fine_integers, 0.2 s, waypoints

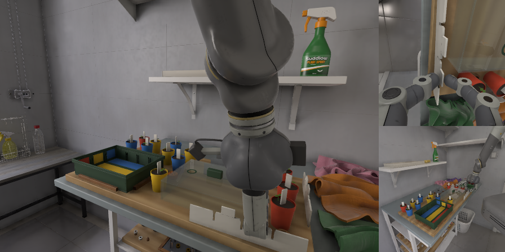R 569 -57 76, 31 8 -95, 72 64 29, 6, tips 0 -16 176, 30 125 157, 0 14 178, -30 125 157. Base. Camera 326 -269 294, 42 89 -19, 91 -42 3
56914,-5661,7590,12070,26118,2993,630,0,-1606,17563,3034,12474,15696,0,1353,17794,-3034,12474,15696,0,0,0

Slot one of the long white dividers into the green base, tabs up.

56914,-5661,7590,12029,26046,3042,0,0,-1206,17563,3034,12493,15689,0,853,17794,-3034,12493,15689,-93,0,0
